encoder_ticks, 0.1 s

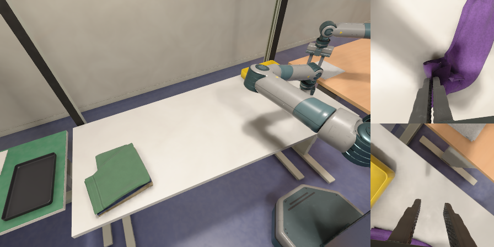R joints 95 48 -92 94 -87 92 -69, 642 -323 129, 0 0 -100, -91 -41 0, 44. L joints 95 11 -103 111 -95 72 -41, 494 -69 49, 7 -10 -99, 60 -79 12, 5. Torso joints 639. Base. Camera -36 863 886, 65 -27 -71, -46 -88 -9
3124,2598,1006,3115,1058,3091,1266,44,3125,2169,878,3312,962,2870,1577,5,639,0,0,2048

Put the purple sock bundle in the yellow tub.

3125,2598,1006,3116,1058,3091,1266,44,3135,2134,882,3252,1023,2909,1560,4,639,0,0,2048
